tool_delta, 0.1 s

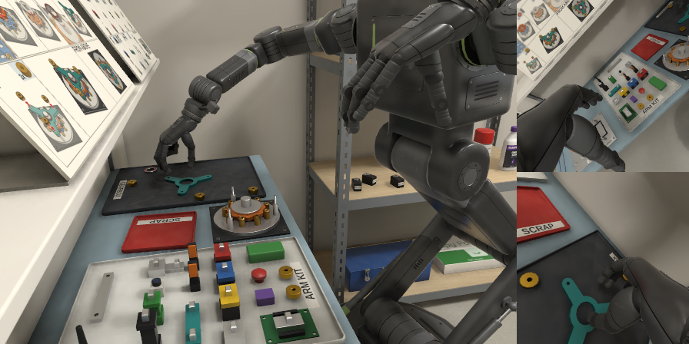R -240 389 1021, 0 100 -2, -89 0 -46, 49, tips 15 15 124, 24 79 125, 7 79 125, -10 40 66, -21 39 59. L 172 133 489, 1 100 0, 100 -1 -3, 96, tips 15 12 123, 21 -106 124, 4 -106 125, -13 -107 122, -28 -104 102. Base. Camera 1185, -2 38 93, 100 4 0

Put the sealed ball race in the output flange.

R446516507500499516501t500500500i500500500m500500500r500500500l500500500 L500500500 B500500500
